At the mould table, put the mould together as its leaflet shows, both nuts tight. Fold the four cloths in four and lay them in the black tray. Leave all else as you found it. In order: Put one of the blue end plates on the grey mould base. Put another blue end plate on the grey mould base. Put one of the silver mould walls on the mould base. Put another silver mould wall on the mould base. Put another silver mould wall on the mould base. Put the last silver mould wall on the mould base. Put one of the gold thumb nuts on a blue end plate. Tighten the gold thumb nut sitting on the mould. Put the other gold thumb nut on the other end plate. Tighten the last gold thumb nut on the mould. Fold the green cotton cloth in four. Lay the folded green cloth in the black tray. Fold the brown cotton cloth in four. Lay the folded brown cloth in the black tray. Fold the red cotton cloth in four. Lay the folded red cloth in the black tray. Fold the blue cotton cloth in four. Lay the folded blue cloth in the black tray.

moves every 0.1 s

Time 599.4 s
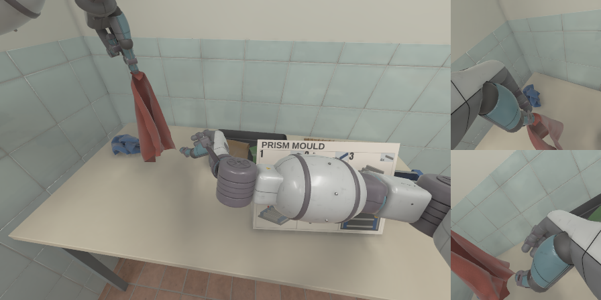C540 R472588360419537545548500588040t521528653i529588655m506588655e615583299 L436532377512598512571500430000t523455654i526436655m509444578e356517294 E506540

hold
hold
hold
hold
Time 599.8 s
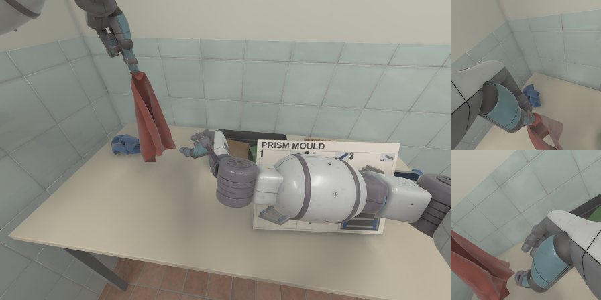C540 R472588360419537545548500588040t521528653i529588655m506588655e615583299 L436532377512598512571500430000t523455654i526436655m509444578e356517294 E506540

hold
hold
hold
hold
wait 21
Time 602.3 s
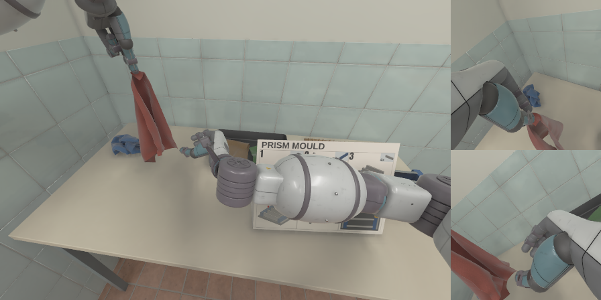C540 R472588360419537545548500588040t521528653i529588655m506588655e615583299 L436532377512598512571500430000t523455654i526436655m509444578e356517294 E506540

hold
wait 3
R497502503500499500500t500503500i500497500m500497500e498505499
R495503506500498500500t500504500m500498500e496510497
R492505509500497500500t500501500i500499500e495516496
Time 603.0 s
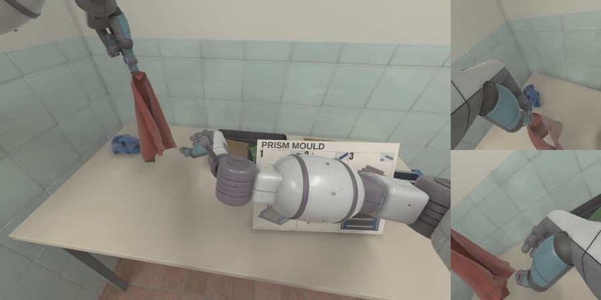C540 R471589361418538543547500588036t521530653i529586655m506586655e614585298 L436532377512598512571500430000t523455654i526436655m509444578e356517294 E506540

R490505511500496500500t500501500i500499500m500499500e495512498
R489508513500495500500t500506499i500496499m500497499e495506501
R488506514500494501500t500501500i500499500m500499500e495500503
R487508513500495500500t500499500e494499504
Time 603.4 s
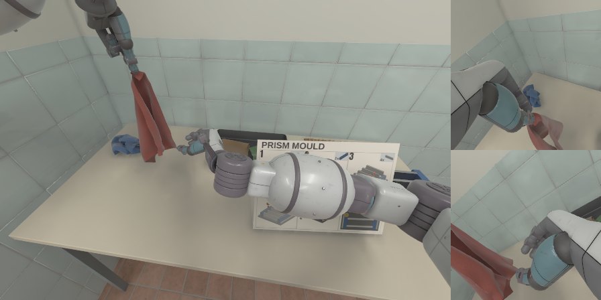C540 R466591366415538538541500591030t522534652i529583654m506584654e612587298 L436532377512598512571500430000t523455654i526436655m509444578e356517294 E506540

R486507511500496500500t500497501e491500506
R484506509e488502507
R483507508500499500500e485504507
R483505507e484504507
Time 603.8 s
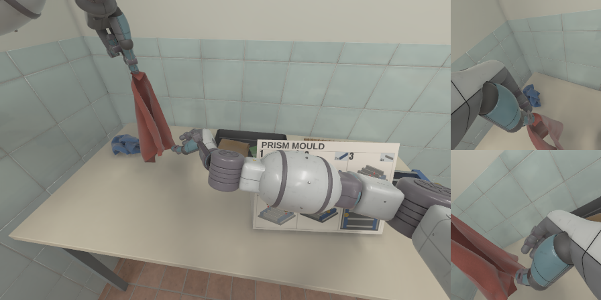C540 R460594370414538534537500593034t521531653i529585654m506585654e607588301 L436532377512598512571500430000t523455654i526436655m509444578e356517294 E506540

R485505505e485504506
R487504504e487505506
R489502504e489503505
R491502503e491503504
